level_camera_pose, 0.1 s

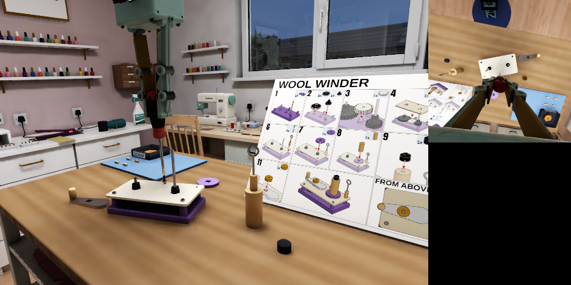R -124 49 594, 0 100 0, -80 0 60, 31. Base. Camera 270, -1 22 98, 100 4 0
R469512399500600500420500560031 B500500500

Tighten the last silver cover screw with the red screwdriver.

R469513399500600500447500585000
